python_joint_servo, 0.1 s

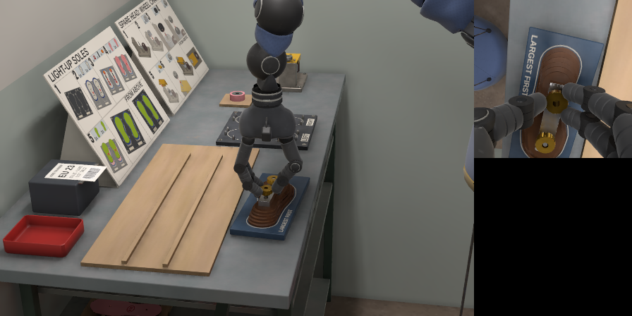R joints 124 33 -121 128 -64 15 -164, 599 -131 83, 0 0 -100, 96 -27 0, 16, tips 0 -19 175, 15 20 177, -15 20 177. Torso joints 597. Camera 870 1295 789, -13 -90 -41, -99 16 -3
arm.servo_j([2.165, 0.571, -2.117, 2.228, -1.116, 0.266, -2.854])
arm.gripper.move(0.016)
arm.move_thumb(0.000, -0.019, 0.175)
arm.move_index(0.015, 0.020, 0.177)
arm.move_middle(-0.015, 0.020, 0.177)
torso.move(0.597)

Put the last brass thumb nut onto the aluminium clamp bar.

arm.servo_j([2.162, 0.570, -2.117, 2.227, -1.115, 0.262, -2.854])
arm.gripper.move(0.001)
arm.move_thumb(0.000, -0.014, 0.174)
arm.move_index(0.015, 0.015, 0.176)
arm.move_middle(-0.015, 0.017, 0.176)
